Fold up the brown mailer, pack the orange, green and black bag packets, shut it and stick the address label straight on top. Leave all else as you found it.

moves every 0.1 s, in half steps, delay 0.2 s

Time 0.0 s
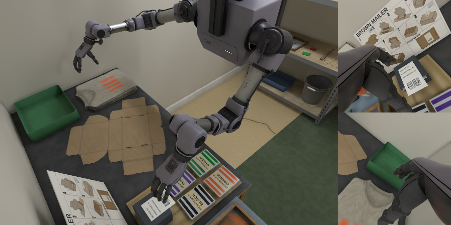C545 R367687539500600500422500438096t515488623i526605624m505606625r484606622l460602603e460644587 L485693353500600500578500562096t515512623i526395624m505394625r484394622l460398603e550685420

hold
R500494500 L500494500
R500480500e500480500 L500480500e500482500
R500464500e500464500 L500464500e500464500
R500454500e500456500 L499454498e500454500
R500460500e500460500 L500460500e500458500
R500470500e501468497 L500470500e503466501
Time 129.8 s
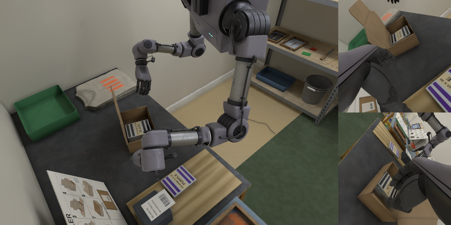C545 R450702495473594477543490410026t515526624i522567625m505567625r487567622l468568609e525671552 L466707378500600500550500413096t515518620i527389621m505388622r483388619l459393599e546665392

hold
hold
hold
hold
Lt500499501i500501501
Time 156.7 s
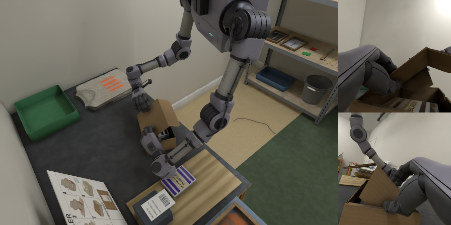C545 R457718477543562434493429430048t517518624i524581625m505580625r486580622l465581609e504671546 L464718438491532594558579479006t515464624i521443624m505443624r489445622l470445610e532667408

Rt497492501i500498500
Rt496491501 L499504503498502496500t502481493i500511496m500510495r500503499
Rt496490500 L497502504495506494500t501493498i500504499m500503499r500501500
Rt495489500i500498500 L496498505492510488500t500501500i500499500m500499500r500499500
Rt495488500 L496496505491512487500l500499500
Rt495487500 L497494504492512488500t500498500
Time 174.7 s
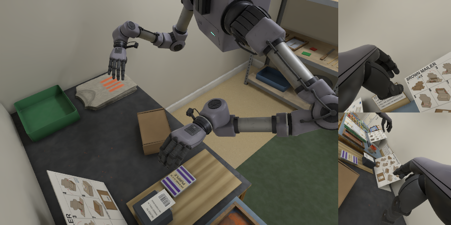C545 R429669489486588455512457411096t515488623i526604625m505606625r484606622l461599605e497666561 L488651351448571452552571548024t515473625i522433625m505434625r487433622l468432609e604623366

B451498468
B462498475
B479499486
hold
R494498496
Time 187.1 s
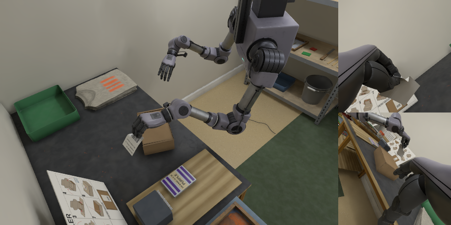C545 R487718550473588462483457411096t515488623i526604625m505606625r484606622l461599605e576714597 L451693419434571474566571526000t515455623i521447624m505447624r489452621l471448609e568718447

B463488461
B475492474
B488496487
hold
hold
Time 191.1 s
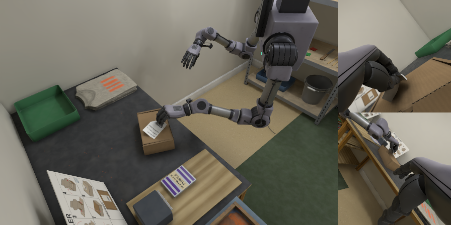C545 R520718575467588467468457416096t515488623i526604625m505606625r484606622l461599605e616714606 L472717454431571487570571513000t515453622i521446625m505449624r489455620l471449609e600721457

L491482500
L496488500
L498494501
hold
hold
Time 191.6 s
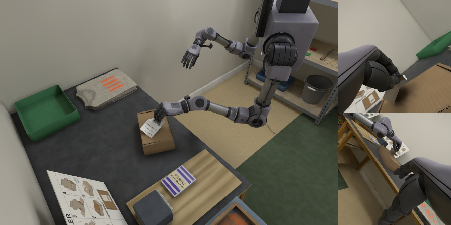C545 R520718575467588467468457416096t515488623i526604625m505606625r484606622l461599605e616714606 L470712454431571487570571513000t515453622i521446625m505449624r489454620l471449609e596721458

L495492498496508500500
L490484498490514498500t506476487r500501500
L490478498490516498500
L491478500489516497500
L489478501489516497500
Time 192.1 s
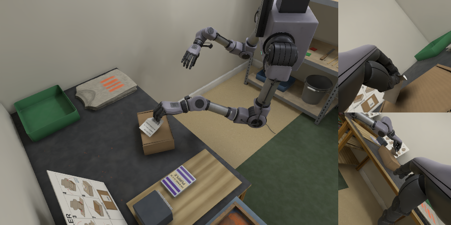C545 R520718575467589467468457416096t515488623i526604625m505606625r484606622l461599605e616714606 L469711454430571488570571509000t515453622i521446625m505449624r489454620l471449609e595721456

L488478499488516499500r500499500
L488480499488516499500
L491480500489516497500
L491478500489516497500
L490480498490514498500
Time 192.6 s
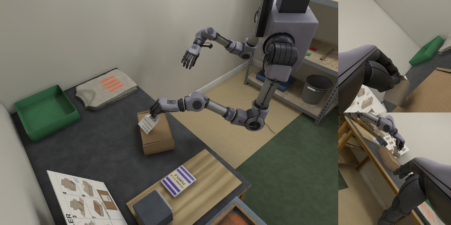C545 R520718575467588467468457416096t515488623i526604625m505606625r484606622l461599605e616714606 L466704454430571491572569489000t516453622i521446625m505449623r489454620l471449609e591720450

L493488499493508499500
L498496501497504499500
hold
hold
hold
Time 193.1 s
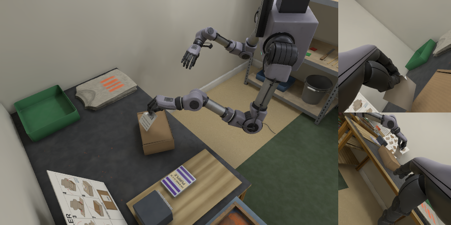C545 R520718575467588467468457416096t515488623i526604625m505606625r484606622l461599605e616714606 L464701454431572493571566477000t516453622i521446625m505449623r489454620l471449609e587718445

hold
Lt505483492i499515493m500504498
Lt504489496i499512495m500502499r500499501
Lt503494498i499510497m500501500
Lt503496498i499508497m500499500r500499501
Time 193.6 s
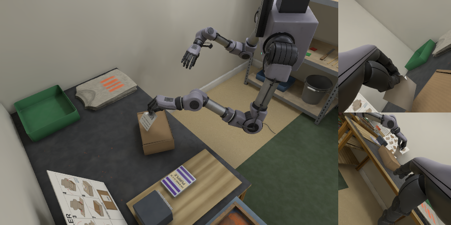C545 R520718575467588467468457416096t515488623i526604625m505606625r484606622l461599605e616714606 L464701454431572493571566477000t516454622i521446625m505449623r489454620l471449609e587718445

Lt502496498i499507497r500499500
Lt501497499i500505498m500499500r500499500
Lt501497500i500503499m500499501
Lt501498500i500502499
L500500500502498499500t501496499i500503499
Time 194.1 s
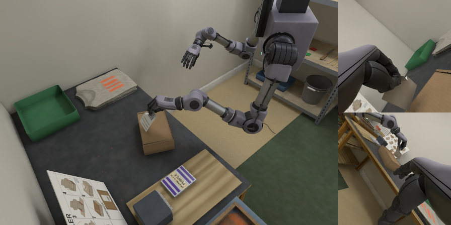C545 R520718575467588467468457416096t515488623i526604625m505606625r484606622l461599605e616714606 L464701454431572493571566477000t516457623i521447625m505448624r489452621l471449609e587718445

L500504500505490502500t502490496i499507498m500503499
L503510501511482503500t503483492i499511495m500505497r500501500
L504516503515478503500t503483492i499512495
L503516501515476503500t502488495i499509497m500503499
L500514500513476503500t501496499i500503499m500501500
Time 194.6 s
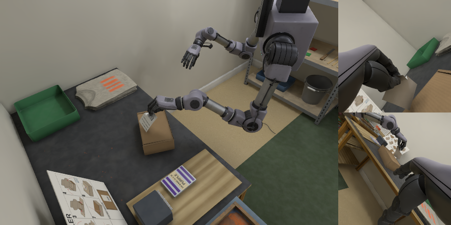C545 R520718575467588467468457416096t515488623i526604625m505606625r484606622l461599605e616714606 L464701454431572491572567483000t516456624i521446625m505448624r489452621l471449609e588719449

L501514502513478503500t500501500i500499500m500499501r500499500
L504512503513478504500t500501500m500498500r500498500l500499500
L504512503513478504500t500501500i500499500m500498500r500498500l500498500
L501508502508486503500t500502500i500499500m500498500r500498500
Lt500502500i500498500m500498500r500498500l500498500
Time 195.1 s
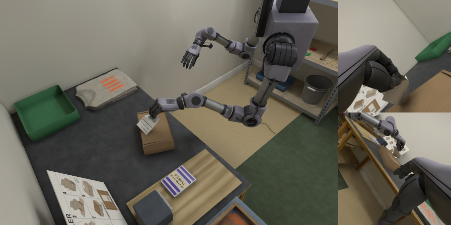C545 R520718575467589467468457416096t515488623i526604625m505606625r484606622l461599605e616714606 L465705454431571486570570509000t516457623i521445625m505448624r489452621l471449609e590720459

Lt500502500i500499500r500498500
hold
Lt500501500
Lm500501500
hold
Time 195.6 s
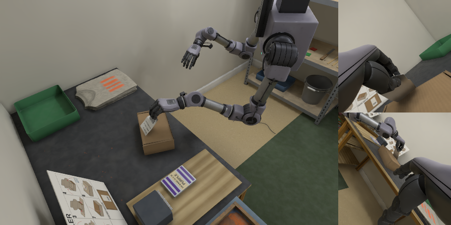C545 R520718575467588467468457416096t515488623i526604625m505606625r484606622l461599605e616714606 L465706454431571484569571516000t515459623i521443625m505445624r489449621l471447609e590720461

hold
L502500499500504500500
L502500499500512500500
L502500499500518500500
L503498501500520500500t501499500
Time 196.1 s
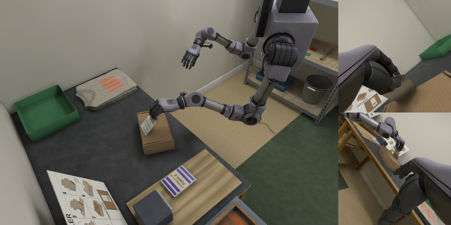C545 R520718575467589467468457416096t515488623i526604625m505606625r484606622l461599605e616714606 L465706454431571485569571515000t515460623i521443625m505446624r489449621l471447609e590720460

L504498500500518500500
L503498501500518500500
L505502502500514500500
L513510503
L518516504t499500500
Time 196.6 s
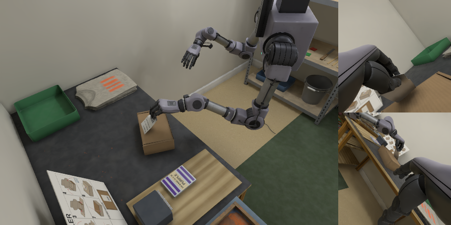C545 R520718575467588467468457416096t515488623i526604625m505606625r484606622l461599605e616714606 L466706455429571496570571504000t516459623i521443625m505446624r489449621l471447609e592720452

L518520504
L515520503
L513520503
L508514503
hold
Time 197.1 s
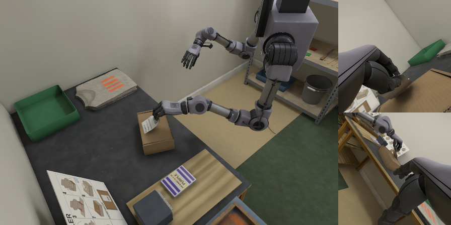C545 R520718575467589467468457416096t515488623i526604625m505606625r484606622l461599605e616714606 L470710456429571499571571501000t515459623i521443625m505446624r489449621l471447609e597721451

hold
L502502499
L504508498500502500500
L508516498500504500500
L508520498500504500500
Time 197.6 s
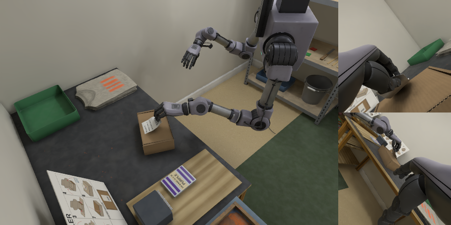C545 R520718575467588467468457416096t515488623i526604625m505606625r484606622l461599605e616714606 L471712456429571499571571502000t515459623i521443625m505446624r489449621l471447609e599721452

L508520498500504500500
L508520498t500500501
L506520499500502500500
L506520499500504500500
L506518499
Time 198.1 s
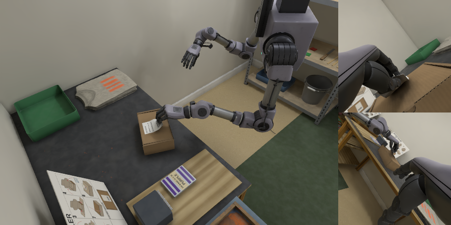C545 R520718575467588467468457416096t515488623i526604625m505606625r484606622l461599605e616714606 L473717456429571501571571499000t515459624i521443625m505446624r489449621l471447609e602721449

L504512500t501499499
hold
Lt500500499
hold
L499500498501500497500t499501500m500499500l500499500
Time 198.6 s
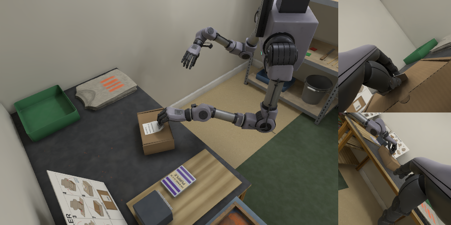C545 R520718575467589467468457416096t515488623i526604625m505606625r484606622l461599605e616714606 L474720456429571502571571498000t516458624i521443625m505446624r489449621l471447609e604721448

L495500498499502485500
L491498500498504470500t499502500i500499500m500498500r500498500l500498500
L489496501497504463500t499503500i500498500
L489496501498502461500t499503500
L491500500498500461500t499506501i500498500m500498501r500495500l499496500
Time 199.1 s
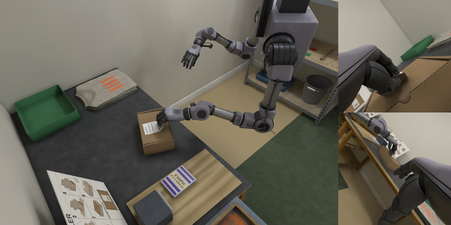C545 R520718575467589467468457416096t515488623i526604625m505606625r484606622l461599605e616714606 L473721456437578503578563497000t516459623i521443625m505445624r489448621l470446609e600720448

L494502501496500462500t499507501m500498501r499494501l499494500
L494502501496500462500m500498501
L492504502498500461500t500501500
L491504500498500461500m500499500r500499500
L491504500497500463500t500500501m500499500r500499500
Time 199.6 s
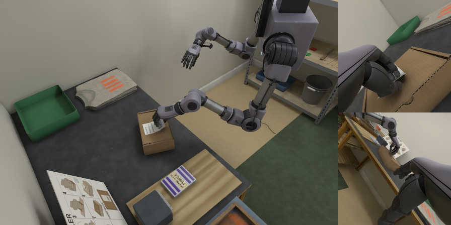C545 R520718575467588467468457416096t515488623i526604625m505606625r484606622l461599605e616714606 L472721456464593501593536495009t515465624i522441625m505442625r488442621l469440609e584718449

L494504501497500463500m500499500r500499500
L498504501497500463500t500502500i500498500m500497500r500497500l500498500
L501504502498500470500t500502500i500497500m500497500r500497500
L505506502498500479500t500500499i500499500m500499500r500499500l500499500
L509506500498500487500t500503500i500497500m500497500r500497500l499497500
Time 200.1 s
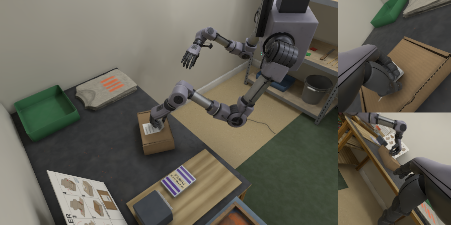C545 R520718575467588467468457416096t515488623i526604625m505606625r484606622l461599605e616714606 L472722456501600500600499495013t515467625i522439626m505440625r488440622l469439609e567712452

L511506499500500491500t500501500i500500499m500499500r500498500l500498500
L511506499t500505500i500496500m500496500r500495500l499496500
L509506500t500502500i500499500m500499500r500498500l500499500
L512506501t500505500i500497500m500495500r500496500l499496500
L512506501t500502500i500499500m500498500r500499500l500498500
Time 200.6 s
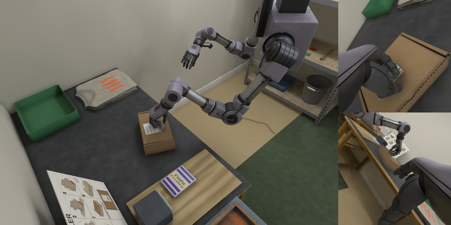C545 R520718575467588467468457416096t515488623i526604625m505606625r484606622l461599605e616714606 L473722456512599500599488495021t515470624i522433625m505436625r488435622l468435610e562710453

L512506501t501505500i500497499m500495500r500496500l499495500
L512506501t501502500i500500499m500498500r500498500l500498500
L512504501t500505500i500497500m500496500r500495500l499496500
L512504501t500502500i500499500m500498500r500497500
Lt500505500i500497500m500495500r500495500l499495500
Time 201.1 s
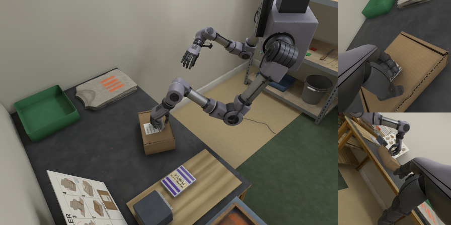C545 R520718575467588467468457416096t515488623i526604625m505606625r484606622l461599605e616714606 L475722456512599499599488495032t515476624i523427625m505430625r487431622l467430610e564710453

L507504501500498500500t500507500i501494500m500492499r499493500l499493500
L504500503498488505500t500508500i501494500m500491499r499493500l499493500
L498496505499476512500t500505500i501495500
L492490506498470514500m500499500
L489488505498470514500t500496500i500501500r500502500l500501500
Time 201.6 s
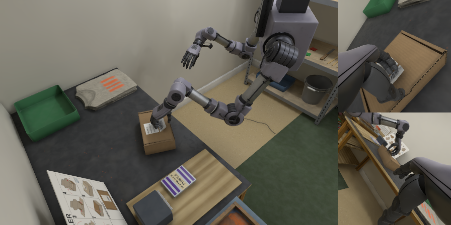C545 R520718575467588467468457416096t515488623i526604625m505606625r484606622l461599605e616714606 L476722456511599499599489499048t515483624i523420625m505420625r486422622l465422610e565711454

L483488502499478512500t500492500i499506500m500505500r501506500l501504500
L477492498499484507500t500489500i499510500m500508500r501509500l502508500
L473494496t500489500i499511500m500510500r501511500l502510500
L472496494t500491500i499511500m500511500r501511500l502510500
L475498495t500497500i499510500m500511500r500505500l501504500
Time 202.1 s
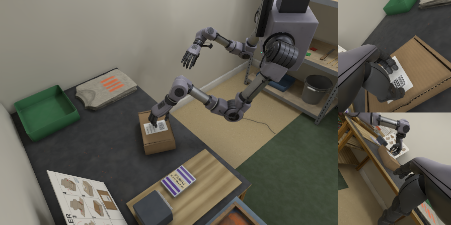C545 R520718575467589467468457416096t515488623i526604625m505606625r484606622l461599605e616714606 L472720457500600500598500521040t515478624i523424625m505423625r487426622l466424610e566712461

L477500494t500497500i500504500m500504500r500504500l501505500
L478502496i500504500m500504500
L479502495t500496499i500502500m500499500
L487500496t500499500i500501500m500501500
L495500498t500499500
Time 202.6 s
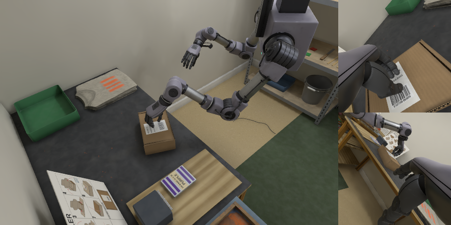C545 R520718575467588467468457416096t515488623i526604625m505606625r484606622l461599605e616714606 L466719455500600500598500522019t515470625i522436625m505435625r488437622l468435610e561709460

Lt501492498i500504499m500502500
Lt500501500i500501500m500501500
Lm500501500
hold
hold
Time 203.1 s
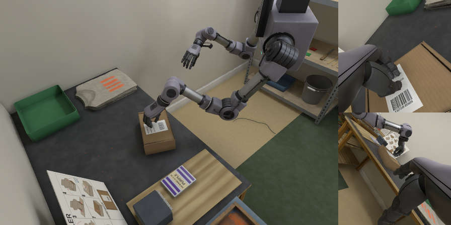C545 R520718575467589467468457416096t515488623i526604625m505606625r484606622l461599605e616714606 L464719455500600500598500522011t516464623i522439625m505437625r488437622l468436610e559708460

L501502502
hold
hold
hold
L503506496
L506512495
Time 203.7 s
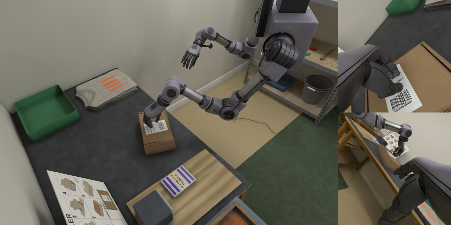C545 R520718575467589467468457416096t515488623i526604625m505606625r484606622l461599605e616714606 L464720455500600500598500522016t515469624i522438625m505437625r488437622l468436610e560709460

L508514494
L508514494
L505514493
L505512493t500502500i500497500m500498500r500498500l500498500
L504510495t500506500i501492500m500494500r499494500l499495500
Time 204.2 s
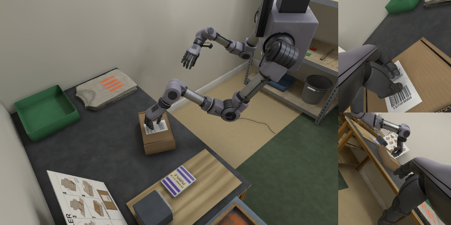C545 R520718575467588467468457416096t515488623i526604625m505606625r484606622l461599605e616714606 L465722454500600500598500522016t515469624i522438625m505437625r488437622l468436610e562710459

L505510497t500509500i501487500m500490500r499491500l498492500
Lt500514500i502482501m500486501r499490500l498491500
Lt500518500i502479501m500483501r499489500l498489500
Lt500518500i502477500m500481500r499489500l498489500
Lt500511500i502476499m500479500r499489500l498489500
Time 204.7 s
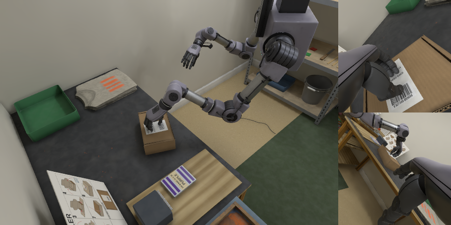C545 R520718575467588467468457416096t515488623i526604625m505606625r484606622l461599605e616714606 L466723453499600500598501522027t515474624i522432624m505431624r487430622l467430610e563710458

Lt500508500i502477498m500480499r499489500
Lt500507500i502480497m500480499r499489500l499494499
Lt500509500i500495500m500479498r499489500l498492497
Lt500510500i500502502m500481498r499490500l498490496
Li499506503m500486499
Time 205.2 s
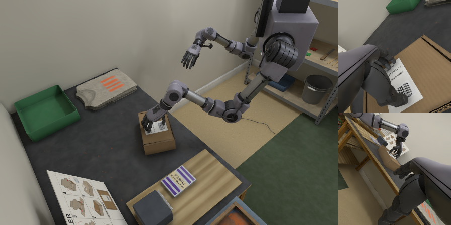C545 R520718575467588467468457416096t515488623i526604625m505606625r484606622l461599605e616714606 L466723453499600500598501522080t515496624i526397623m505405623r485411622l464413610e563711458

Li499505502m500496501l500498499
Li499505502m500509503
Lt500499500m500507503l500499500
Lt500493502i499506502m500507503
Lt500488502i499508501m500507502
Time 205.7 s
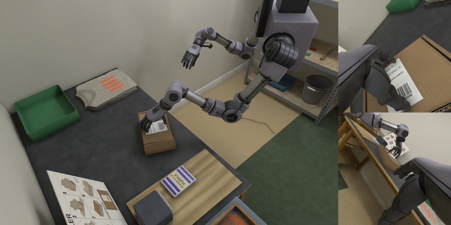C545 R520718575467588467468457416096t515488623i526604625m505606625r484606622l461599605e616714606 L466723453499600500598501522096t515506624i526398625m505388623r485401622l462405606e563711458

Lt500484502i499510501m500508502
Lt500484501i499511502m500509502
L505506502t500490500i500508501
L504492500t500496500i500504501
L504474500499500498500t500502500i500502500m500502500
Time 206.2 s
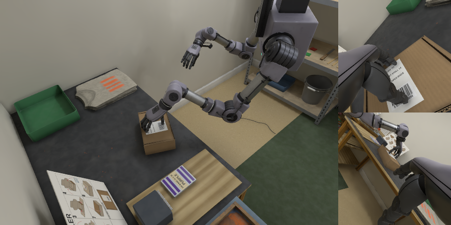C545 R520718575467588467468457416096t515488623i526604625m505606625r484606622l461599605e616714606 L466723453498600500598502522077t515492626i525405626m505395625r485401622l461403606e563711458

L503450501499500507500t500509500i501496500m500500499r500498500l500499499
L499434503497500515500t500517499i501490499m500496500r500495500l499496498
L502430504495500525500t500521497i501488498m500495500r499494500l499495497
L503428505494500532500t500516497i501490498m500496500r500495499
L505432504493500535500
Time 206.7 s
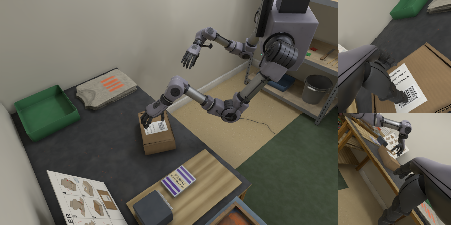C545 R520718575467588467468457416096t515488623i526604625m505606625r484606622l461599605e616714606 L466714453494600498597506522081t515496626i525404627m505397626r484399622l461403606e562710458

L504436503492500533500
L503458501495500521500
L501484502
hold
hold
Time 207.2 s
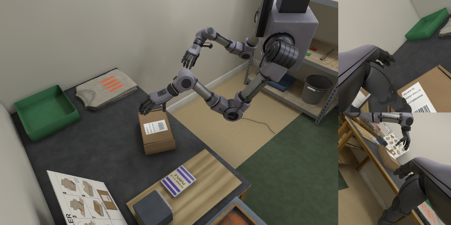C545 R520718575467589467468457416096t515488623i526604625m505606625r484606622l461599605e616714606 L466697454468594493592533521096t515512623i526395624m505393626r484394621l461401605e566712462

hold
hold
hold
hold
hold
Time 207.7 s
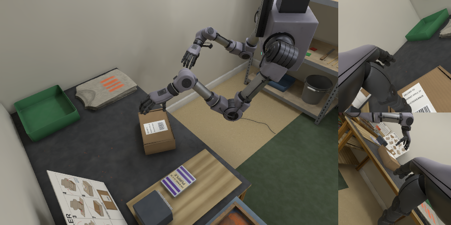C545 R520718575467588467468457416096t515488623i526604625m505606625r484606622l461599605e616714606 L466697454467594492592534521096t515512623i526394624m505393626r484394621l461401605e565712462

hold
hold
hold
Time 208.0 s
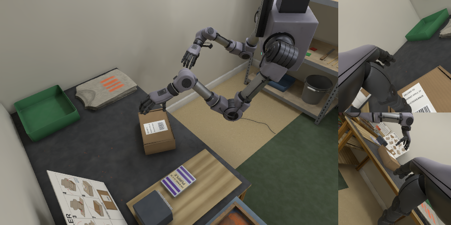C545 R520718575467588467468457416096t515488623i526604625m505606625r484606622l461599605e616714606 L466697454467594492592534521096t515512623i526394624m505393626r484394621l461401605e565712462

hold
hold
hold
hold
hold
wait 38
done
